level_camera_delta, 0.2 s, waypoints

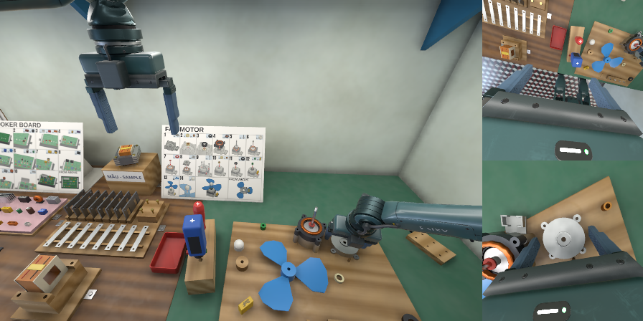R 325 551 398, 12 94 33, 95 -1 -31, 95. L -183 149 350, 0 100 0, 100 0 -5, 110. Base. Camera 589, 0 54 84, 100 0 0

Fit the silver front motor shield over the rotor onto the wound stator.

R500504500 L500500500
